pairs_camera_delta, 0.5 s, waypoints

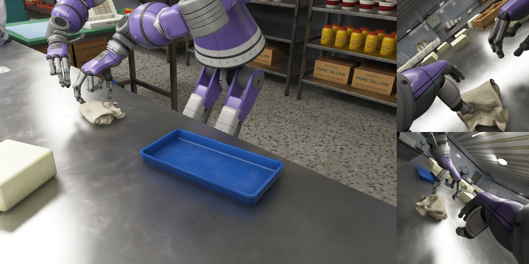R -418 -156 1150, 15 99 6, 18 4 -98, 24, tips 15 27 124, 24 66 125, 7 66 125, -10 40 66. L -303 -105 1060, -12 91 39, 77 -16 61, 72, tips 15 -3 125, 24 -91 126, 6 -91 126, -10 -40 66. Base. Camera 466, 0 -89 -46

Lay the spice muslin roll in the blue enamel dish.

R: position x=+1 y=+0 z=+0 rotation rx=+0.1 ry=+0.5 rz=+0.2 grip=+1 index index_x=+0 index_y=+1 index_z=+0 middle middle_x=+0 middle_y=+1 middle_z=+0 ring ring_x=+0 ring_y=+0 ring_z=-1 | L: position x=+0 y=+2 z=+6 rotation rx=+1.6 ry=+2.1 rz=-1.6 grip=+2 thumb thumb_x=+0 thumb_y=+1 thumb_z=+0 index index_x=+0 index_y=+0 index_z=+0 middle middle_x=+0 middle_y=+0 middle_z=+0 ring ring_x=+0 ring_y=+0 ring_z=+0 | base forward=+0 left=+0 turn_left=+0.0
